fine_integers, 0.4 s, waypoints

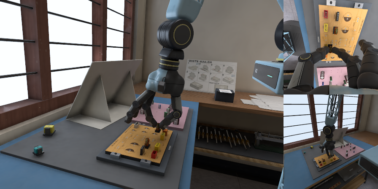R 486 256 101, 9 0 -100, 99 5 9, 5, tips 0 -16 175, 30 94 176, 0 12 177, -30 94 176. Base. Camera 346 827 330, 33 -92 -23, -94 -35 6
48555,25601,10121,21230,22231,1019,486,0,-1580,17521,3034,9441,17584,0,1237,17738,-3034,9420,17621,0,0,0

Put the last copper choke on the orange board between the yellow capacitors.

46590,28307,8097,21234,22262,1002,0,0,-782,17228,3034,9451,17575,0,-19,17246,-3034,9409,17630,7,1,4
